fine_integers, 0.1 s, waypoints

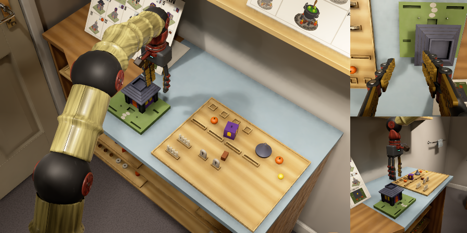R 779 9 150, 1 1 -100, 35 94 1, 55. Base. Camera -185 -347 1305, 58 18 -80, 29 -96 0
77877,930,15018,5600,30822,150,5528,0,0,0

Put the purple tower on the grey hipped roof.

77207,-7553,14102,5240,30910,115,5244,-68,29,2
